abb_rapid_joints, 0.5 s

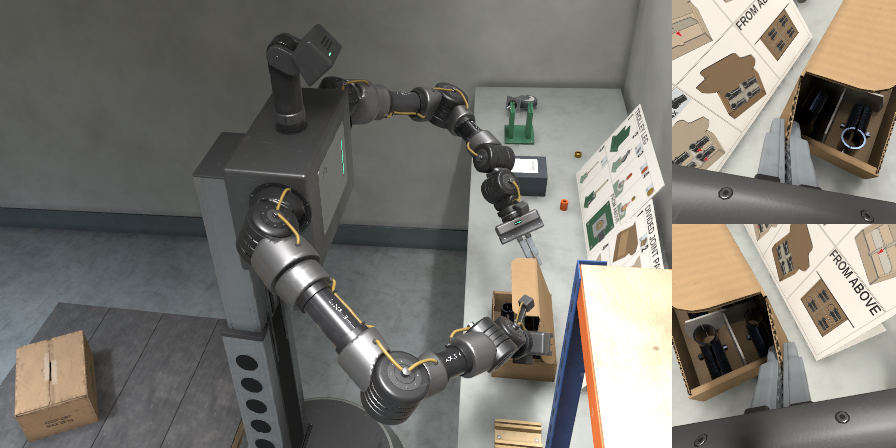R joints 65 39 -86 95 -29 -10 46, 609 -107 153, 41 64 -65, 91 -24 33, 2. L joints 60 48 -82 104 -27 -18 48, 588 166 154, 50 -57 -65, -86 -38 -34, 2. Torso joints 893. Base. Camera 529 -1276 1394, -24 75 -62, 97 24 -7
T_ROB_R: MoveAbsJ [64.6,38.7,-85.6,94.9,-29.3,-10.4,45.6], vmax, fine, tool0;
T_ROB_R: g_MoveTo 2.1;
T_ROB_L: MoveAbsJ [59.9,47.6,-82.2,103.8,-27.2,-17.7,48.4], vmax, fine, tool0;
T_ROB_L: g_MoveTo 2.1;
Set_torso [893.5];
Set_base [0.0,0.0,0.0];

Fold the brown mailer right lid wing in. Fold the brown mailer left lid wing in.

T_ROB_R: MoveAbsJ [45.1,36.5,-82.6,108.5,8.1,-45.9,46.0], vmax, fine, tool0;
T_ROB_R: g_MoveTo 0.0;
T_ROB_L: MoveAbsJ [39.1,40.9,-81.0,114.4,21.0,-52.4,37.7], vmax, fine, tool0;
T_ROB_L: g_MoveTo 0.0;
